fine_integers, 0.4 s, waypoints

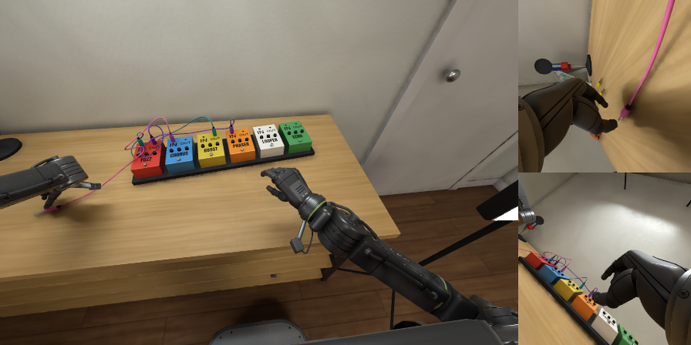R 441 -63 163, 68 46 -57, 47 32 82, 15, tips 13 20 104, 13 59 105, 5 36 62, -8 34 55, -18 33 50. L 533 586 45, -38 60 -71, -82 -56 -3, 15, tips 13 -20 105, 13 -59 106, 5 -37 62, -8 -34 56, -18 -33 50. Base. Head -6 49. Camera 130 -8 560, 65 -7 -76, -11 -99 0
44083,-6275,16277,11427,21698,11320,1539,1281,1965,10421,1287,5909,10516,542,3618,6199,-821,3358,5537,-1789,3277,5008,53298,58567,4494,-23031,11942,9271,1520,1289,-1981,10486,1259,-5864,10552,533,-3658,6205,-812,-3412,5553,-1807,-3257,4964,0,0,0,-1118,8549

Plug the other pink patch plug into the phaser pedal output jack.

44131,-6291,16256,11430,21696,11323,1530,1278,1963,10422,1283,5893,10512,536,3571,6190,-825,3334,5564,-1770,3278,5019,53020,58643,830,-21569,13694,8677,1438,1304,-1979,10483,1249,-5829,10550,528,-3676,6217,-813,-3414,5566,-1786,-3218,4949,6,18,1,-1142,8536
